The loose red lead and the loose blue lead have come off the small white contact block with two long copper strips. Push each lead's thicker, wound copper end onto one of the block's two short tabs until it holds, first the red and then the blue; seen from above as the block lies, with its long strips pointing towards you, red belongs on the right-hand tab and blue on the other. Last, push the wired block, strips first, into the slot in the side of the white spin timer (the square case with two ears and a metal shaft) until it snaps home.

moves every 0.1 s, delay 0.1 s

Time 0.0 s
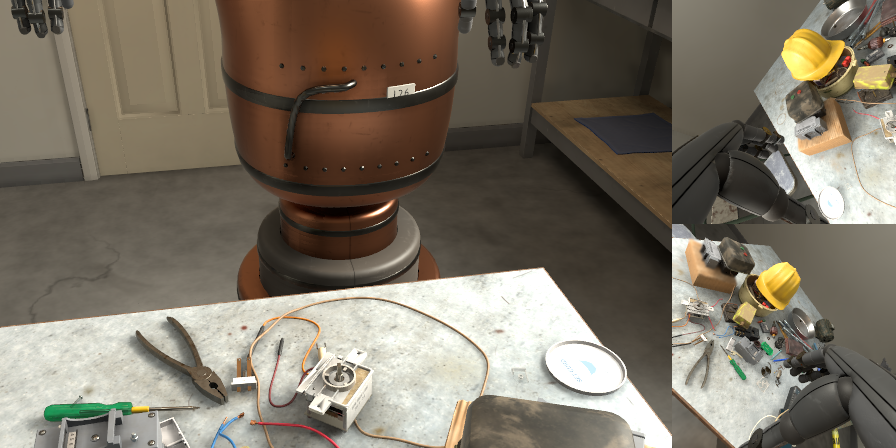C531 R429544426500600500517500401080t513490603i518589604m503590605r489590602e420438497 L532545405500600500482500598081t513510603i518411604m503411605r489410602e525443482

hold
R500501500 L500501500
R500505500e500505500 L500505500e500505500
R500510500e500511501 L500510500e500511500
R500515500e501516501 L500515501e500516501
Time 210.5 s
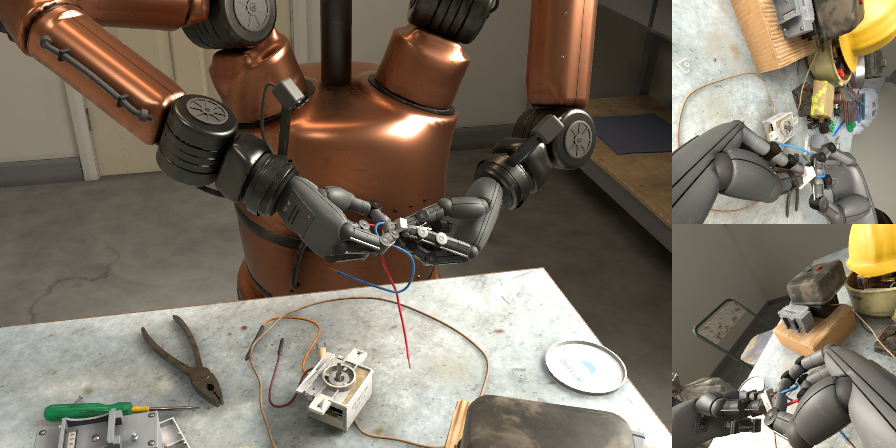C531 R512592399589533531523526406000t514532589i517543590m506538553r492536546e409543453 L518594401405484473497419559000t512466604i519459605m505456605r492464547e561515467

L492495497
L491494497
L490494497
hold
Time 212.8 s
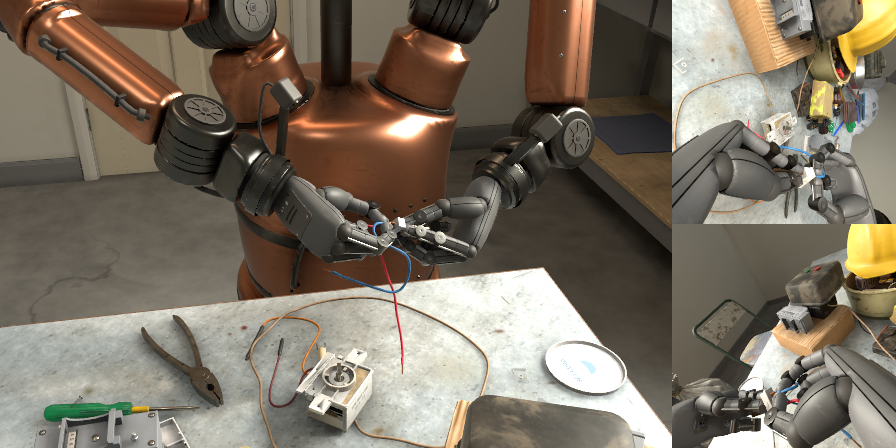C531 R512592399589533531523526406000t515532589i517543590m506538553r492536546e409543453 L518593401405484473497419559000t511465604i519460605m505456605r492464547e560515467

hold
hold
hold
hold
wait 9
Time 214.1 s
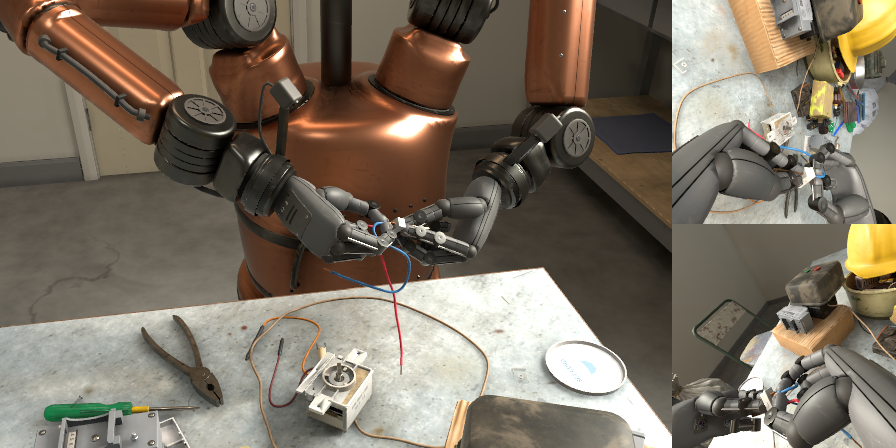C531 R512592399589533531523526406000t515532589i517543590m506538553r492536546e409543453 L518593401405484473497419559000t511465604i519460605m505456605r492464547e560515467

hold
hold
hold
hold
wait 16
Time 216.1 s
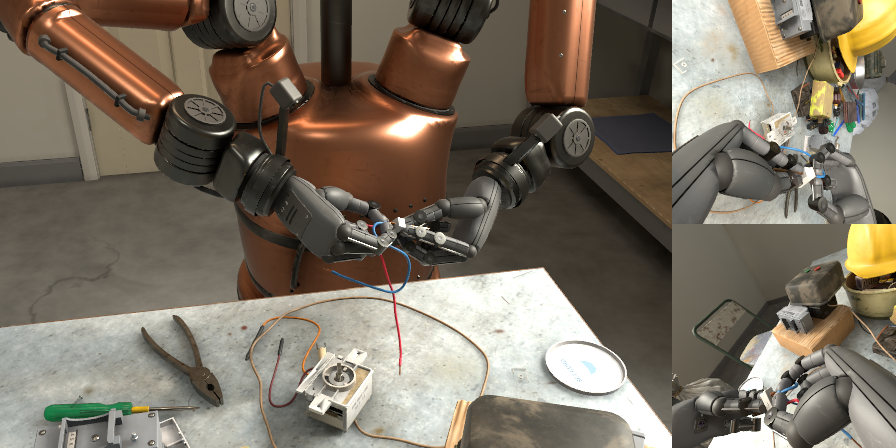C531 R512592399589533531523526406000t515532589i517543590m506538553r492536546e409543453 L518593401405484473497419559000t511465604i519459605m505455605r492464547e560515467

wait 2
L494496499
L495497500
L497498501
L498498501
L497498500
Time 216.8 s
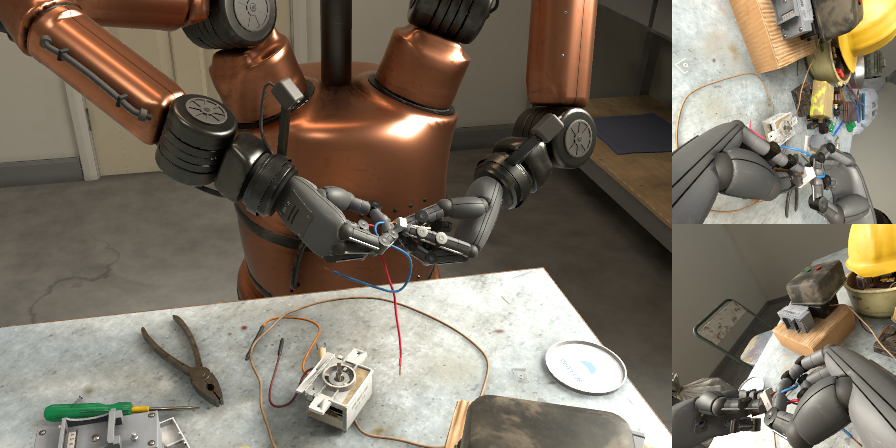C531 R512592399589533531523526406000t514532589i517543590m506538553r492536546e410543452 L518593401405484473497419559000t511465605i519459605m505456605r492464547e561515467

hold
hold
hold
hold
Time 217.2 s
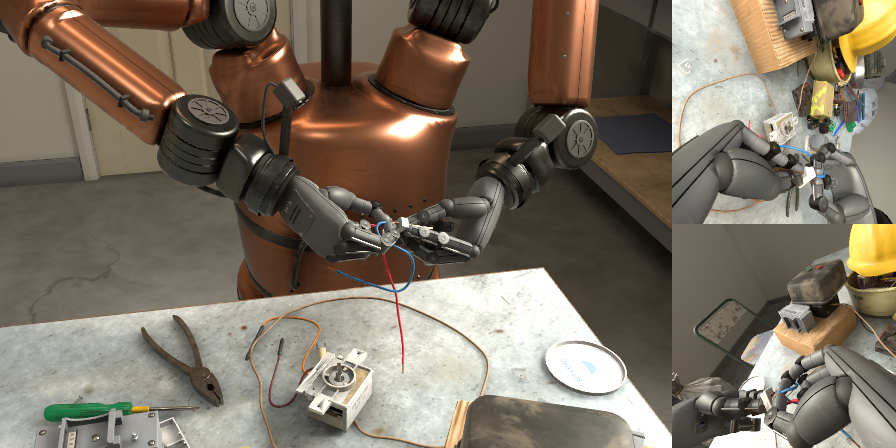C531 R513592399589533531523526406000t514532589i517543590m506538553r492536546e410543452 L519593401405484474497419559000t512465605i519459605m505456605r492464547e561515467

hold
hold
hold
L497498500
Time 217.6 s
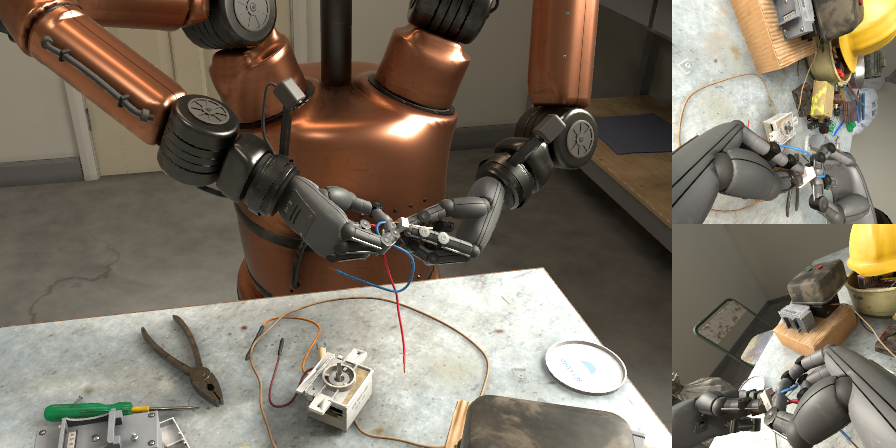C531 R513592399589533531523526406000t514532589i517543590m506538553r492536546e410543452 L519593401405484474497419559000t512465605i519459605m505456605r492464547e561515467

L498499500
L499499501
L499499501
hold
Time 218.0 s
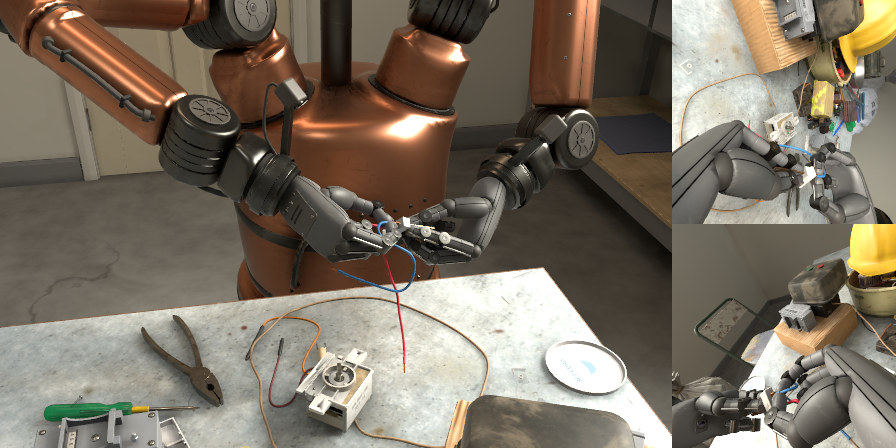C531 R513592400589533532523526406000t514532589i517543590m506538553r492536546e410543452 L519594402405484474497420559000t512465605i519459605m505456605r492464547e562515467

hold
hold
hold
hold
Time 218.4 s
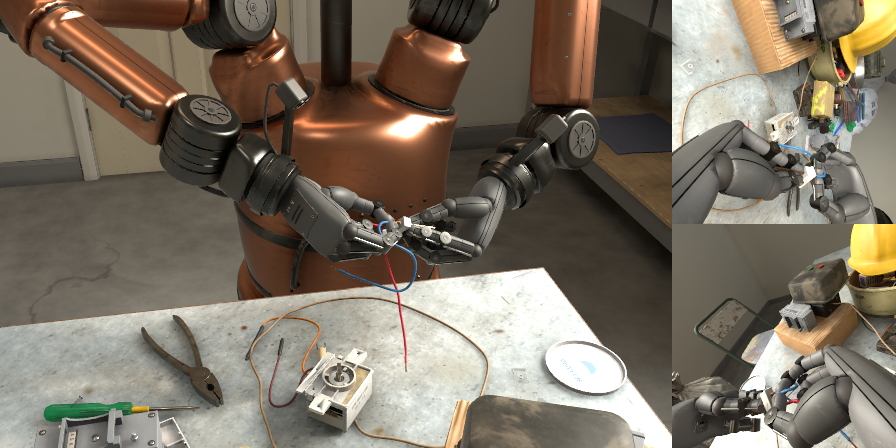C531 R513592400589533532523526406000t514532589i517543590m506538553r492536546e410543452 L519594402405484474497420559000t512465605i519459605m505456605r492464547e562515467

hold
hold
hold
hold
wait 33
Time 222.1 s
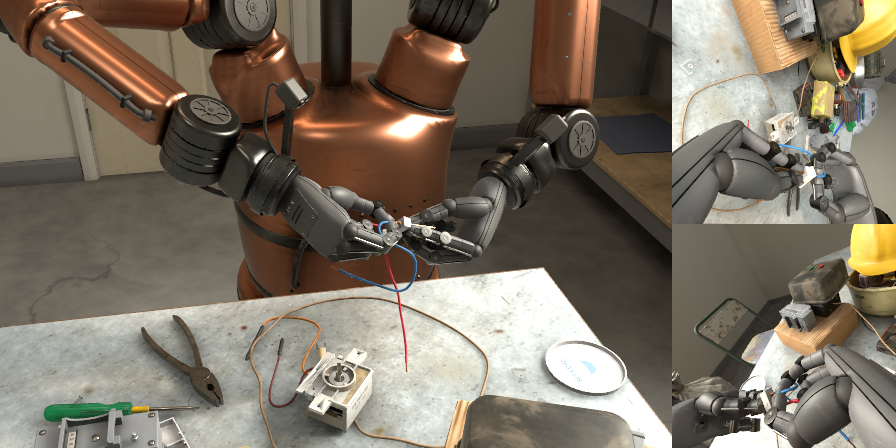C531 R513592400589533532523526406000t515532589i517543590m506538553r492536546e410543452 L519594402405484474497420559000t512465605i519459605m505456605r492464547e562515467

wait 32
L499499500
L499500501
L500500501
L500500501
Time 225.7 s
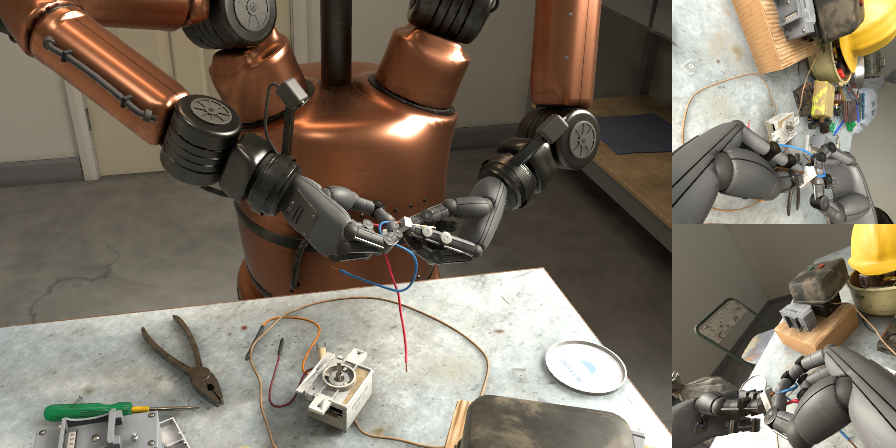C531 R513593400589533532523527406000t515532589i517543591m506538553r492536546e410543452 L520594402405483474498420559000t512465605i519459605m505456605r492464547e562515467

hold
hold
hold
L499500500
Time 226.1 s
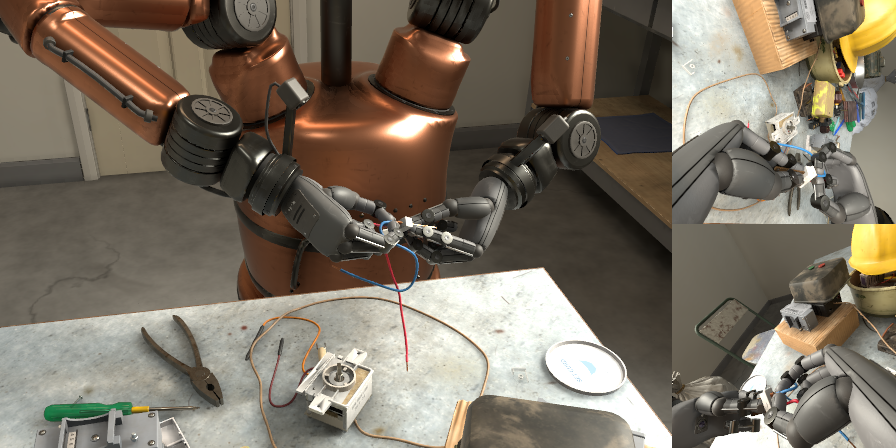C531 R513593400589533532524527406000t515532590i517543591m506538553r492536546e410543452 L520594402405483474498420559000t512465605i519458605m505456605r492464547e562515467

hold
hold
L500500500
L501500501t505489496m500507497
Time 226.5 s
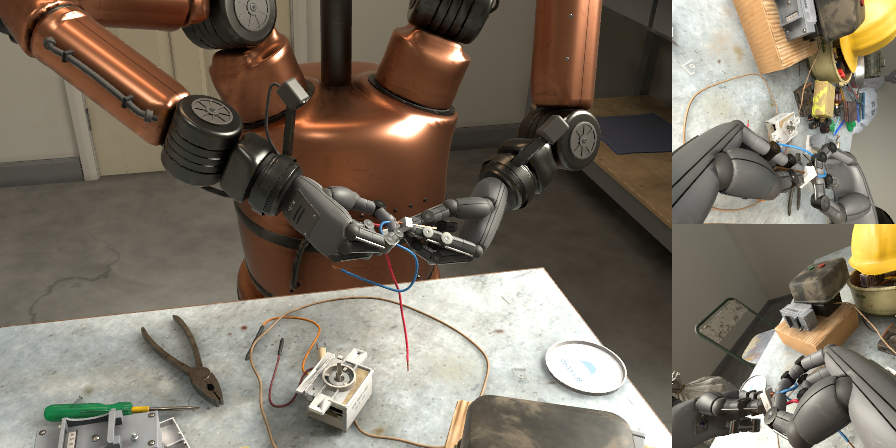C531 R513593400589533532524527406000t515532590i517543591m506538553r492536546e410543452 L520594402405483474498420559000t513465605i519458605m505456605r492464547e562515467

hold
L501500501
hold
L501500500
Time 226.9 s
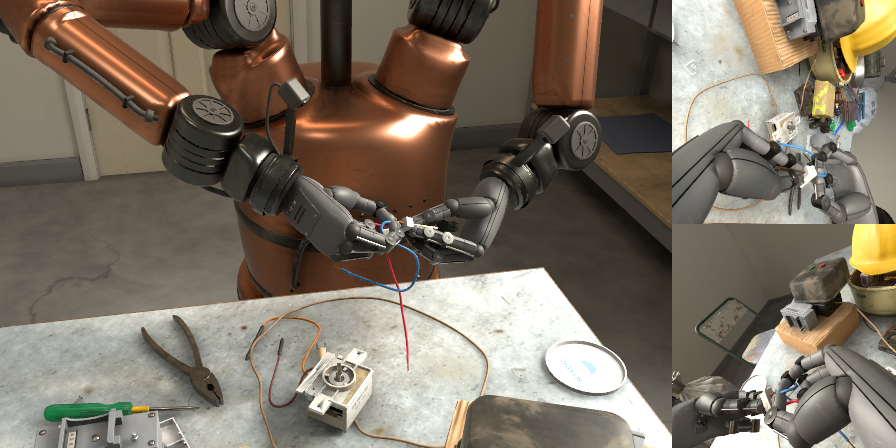C531 R514593400589533532524527407000t515532590i517543591m506538553r492536546e410543452 L520594403405483474498420560000t513465605i519458605m506456605r492464547e562515467

hold
hold
hold
hold
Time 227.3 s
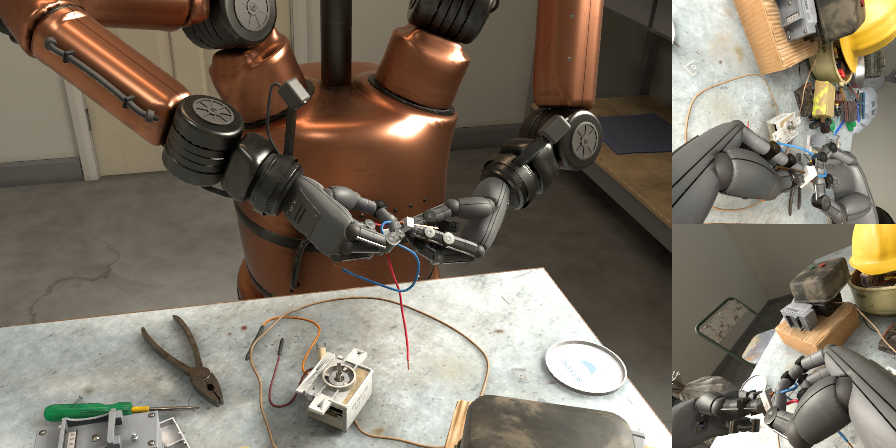C531 R514593400589533532524527407000t515532590i517543591m506538553r492536546e410543452 L520594403405484474498420560000t513466605i519458605m506456605r492464547e562515467

hold
hold
hold
hold
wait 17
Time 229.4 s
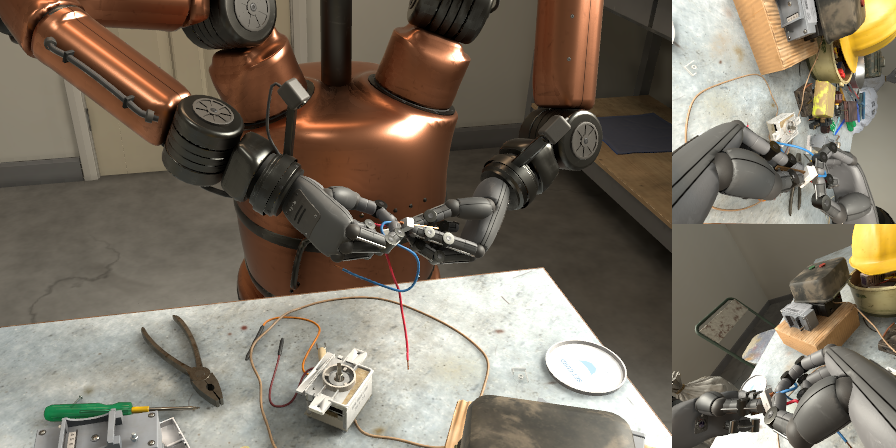C531 R514593400589533532524526406000t515532590i517543591m506538553r492536546e410543452 L520594403405484474498420560000t513466605i519458606m506456605r492464547e562515467

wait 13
Lt503489496i500501499m499508496
hold
hold
hold
hold
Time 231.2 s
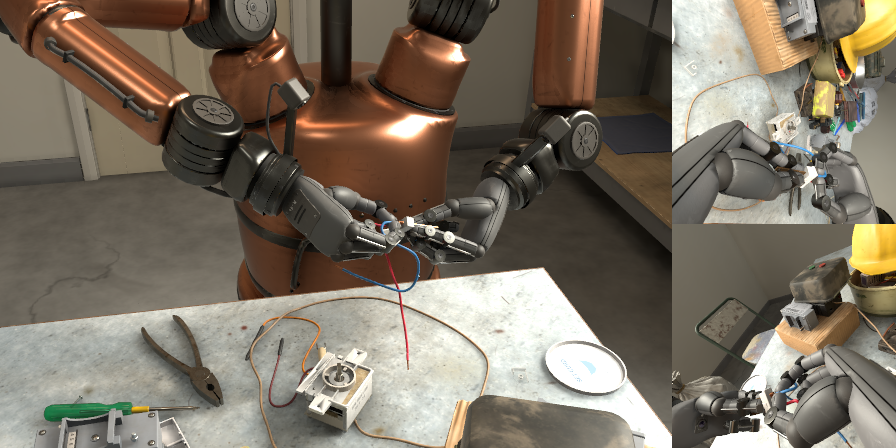C531 R514593400589533532524526407000t515532590i517543591m506538553r492536546e410543452 L520594403405484474498420559000t513466605i519459605m506456605r492464547e562515467

hold
Lt503491497i500499500m498505497
Lr500500501
hold
Lt503491497
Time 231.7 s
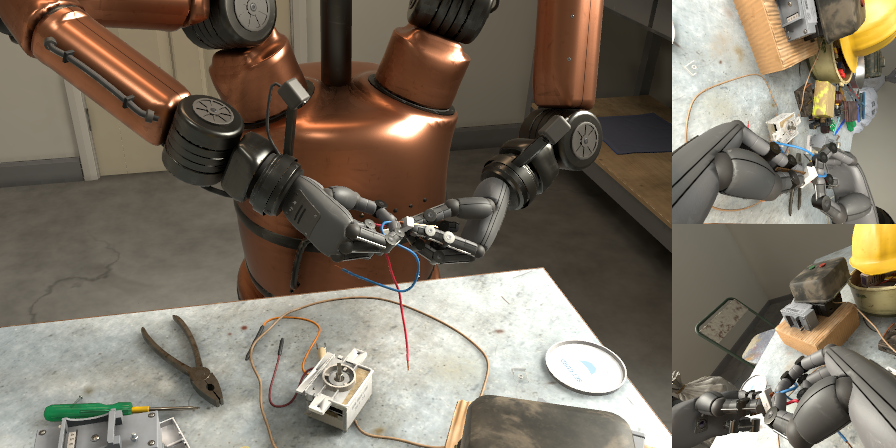C531 R514593400589533532524526407000t515532590i517543591m506538553r492536546e410543452 L520594403405484474498420559000t513466605i519459605m505456605r492464547e562515467

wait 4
Lt503490496
hold
hold
Lm500506497r500500499
Lt503489496
hold
hold
hold
Lm499507497
Lt503488496m499507496
hold
hold
